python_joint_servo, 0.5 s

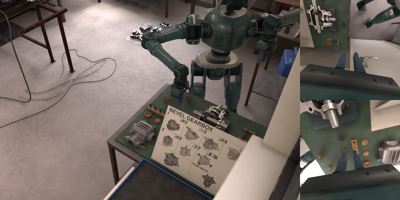R joints 105 56 -106 93 -82 86 -19, 489 -319 1017, 0 0 -100, 81 -59 0, 20. L joints 135 20 -107 78 -49 99 -81, 448 81 1260, 0 -1 -100, -70 71 -1, 22. Torso joints 426. Base. Camera 1663 -472 2157, -72 0 -69, 1 100 -1
right.servo_j([1.832, 0.983, -1.857, 1.621, -1.427, 1.495, -0.330])
right.gripper.move(0.020)
left.servo_j([2.350, 0.342, -1.867, 1.355, -0.859, 1.722, -1.407])
left.gripper.move(0.022)
torso.move(0.426)
base.move(0.000, 0.000, 0.000)

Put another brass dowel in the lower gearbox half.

right.servo_j([1.711, 1.046, -1.944, 1.585, -1.499, 1.318, -0.426])
left.servo_j([2.350, 0.344, -1.867, 1.359, -0.860, 1.720, -1.405])
